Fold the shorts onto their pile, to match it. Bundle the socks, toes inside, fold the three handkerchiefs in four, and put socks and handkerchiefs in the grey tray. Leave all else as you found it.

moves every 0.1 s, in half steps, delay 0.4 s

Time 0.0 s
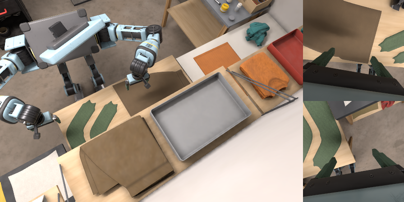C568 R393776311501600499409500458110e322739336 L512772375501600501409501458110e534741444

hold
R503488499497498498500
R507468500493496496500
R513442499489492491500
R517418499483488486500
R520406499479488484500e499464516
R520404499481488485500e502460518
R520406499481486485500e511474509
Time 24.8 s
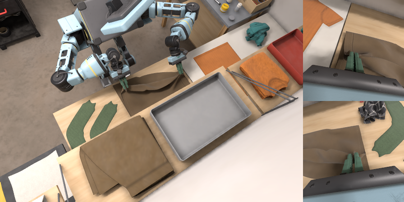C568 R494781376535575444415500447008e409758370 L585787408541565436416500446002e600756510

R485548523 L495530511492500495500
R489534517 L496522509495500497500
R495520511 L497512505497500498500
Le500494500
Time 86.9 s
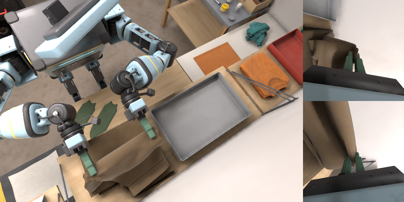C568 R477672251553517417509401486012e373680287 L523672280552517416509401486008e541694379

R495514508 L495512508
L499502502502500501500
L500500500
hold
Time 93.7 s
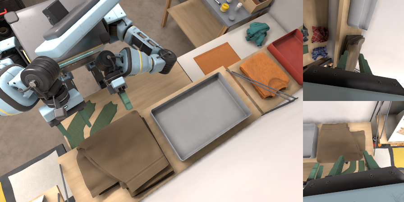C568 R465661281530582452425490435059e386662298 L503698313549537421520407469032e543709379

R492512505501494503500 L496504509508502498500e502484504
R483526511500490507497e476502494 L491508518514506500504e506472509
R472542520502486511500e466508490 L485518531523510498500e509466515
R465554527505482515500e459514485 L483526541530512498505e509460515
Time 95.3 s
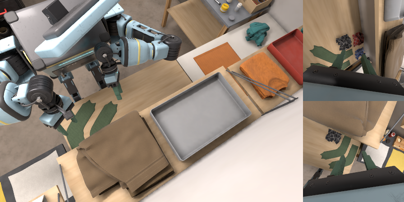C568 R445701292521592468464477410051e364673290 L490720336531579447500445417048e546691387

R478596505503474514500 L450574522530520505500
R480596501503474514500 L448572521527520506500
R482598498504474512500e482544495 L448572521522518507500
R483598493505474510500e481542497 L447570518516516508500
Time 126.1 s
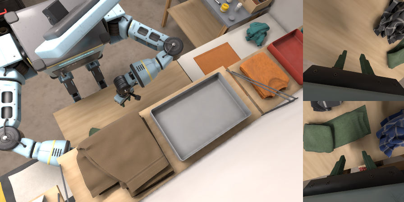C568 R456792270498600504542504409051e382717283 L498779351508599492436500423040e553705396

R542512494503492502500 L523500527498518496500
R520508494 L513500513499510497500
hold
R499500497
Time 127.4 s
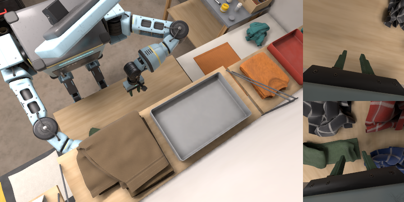C568 R477798267494599511553512416051e414725295 L509779365510598486416501446040e561704421

R500508500500500500497
R500516500
R502526501502500501500
R503530499
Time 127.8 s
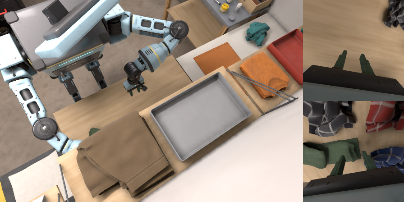C568 R477798267494599510553512416051e413725295 L509779366510598486416501446040e561705422

R503528499502500501500
R501520498
R500510500
hold
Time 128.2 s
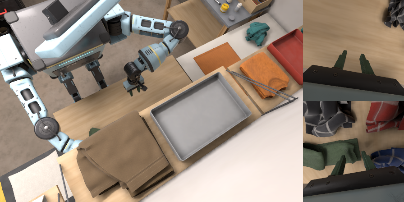C568 R477801267493599511553513416048e415727297 L509779366510598486416501446040e561705422

hold
hold
R495506504503500502490
R493506507507500504481
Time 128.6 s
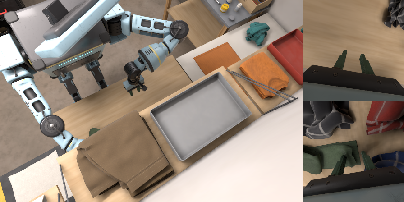C568 R477805267493599512553514416048e418730299 L509779366510598485416501446040e561704422

R492506512510498507500
R493504514512500508490
R492506516510500507500
R491506513505500503490
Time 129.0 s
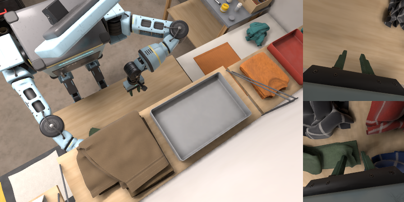C568 R477805267493599512553514416039e418730299 L509779366510598486416501446040e561705422

R490508515
R492508512502500501497
R495508508502500501494
L500500500
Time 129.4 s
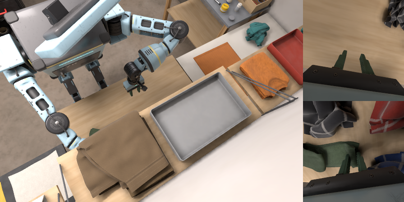C568 R476805269489598518552521417020e422731303 L510779366510598486416501446040e561705421

hold
hold
hold
hold
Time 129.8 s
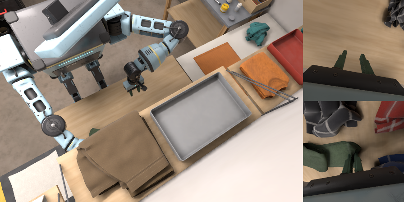C568 R475805271489598519552522417007e419731300 L509779366510598486416501446040e561705422

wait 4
R498496503494500498500
R496486507489502495500e446476458
R492472509485504490500
R491462513480504487500
R491460518477506487500
R487462523477510487500
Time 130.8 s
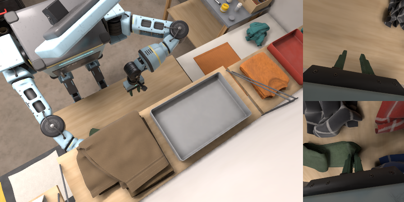C568 R475805271489598517552521417007e416730298 L509779366510598486416501446040e561705421

R487462527477512487500
R485466531477512487500
R483474534476514489500
R482482538476514489500
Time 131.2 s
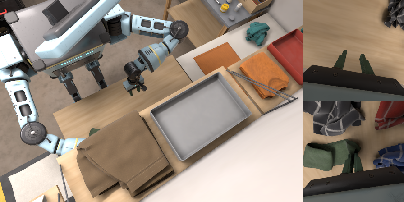C568 R473798274498600503550504414006e402722289 L509779365510598485416501446040e561705422

R481492540475514491500e488482497
R481502540475516491500e500492500
R484508540473516490500e511502502
R483516541472516491500e518512505
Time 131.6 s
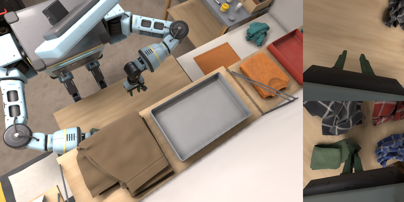C568 R469790281507598484541482410006e391715284 L509779366510598486416501446040e561705422

R485518538474516492500e529518510
R487524535476516494500
R490528527479512496500
R495522518485508497500
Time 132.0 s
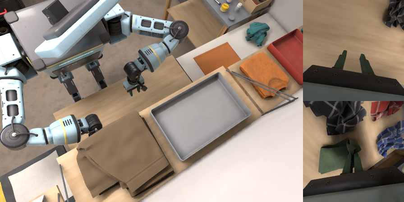C568 R465790289512592464528462412006e391714284 L509779366510598486416501446040e561705421

R498514511491504499500
hold
hold
R499500502500500500500
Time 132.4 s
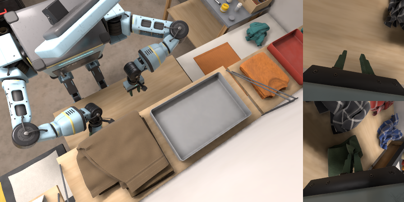C568 R462795297511583446517445418006e397719287 L509779366510598486416501446040e561705421

hold
hold
R497500508500496500500
R493500514500492500500
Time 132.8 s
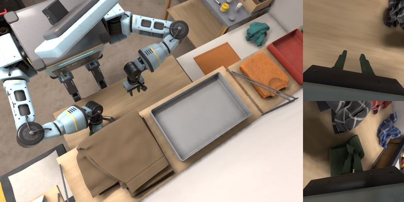C568 R462797298511581442515441420006e400721288 L509779366510598486416501446040e561704421

R491502518500492500500
R490502520500492500500
R491502518504490501500
R493504514511492502508
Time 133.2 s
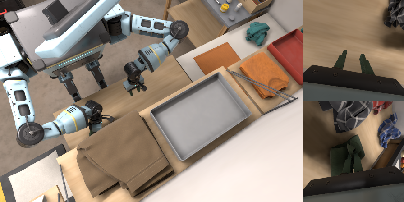C568 R462797300512581443516441421006e399721288 L509779366510598486416501446040e561704421

R496506509520496506500
R497506508528498509515e481488492
R498504506532500509500e479486491
R497506508534500510508
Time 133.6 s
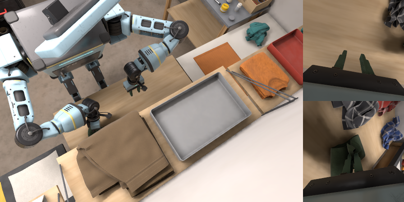C568 R459797303516582446522443421006e398721287 L509779366510598486416501446040e561704421

R497504508534500510500
R498502506534500510500
R499500502535500509500
R501498503535500509500
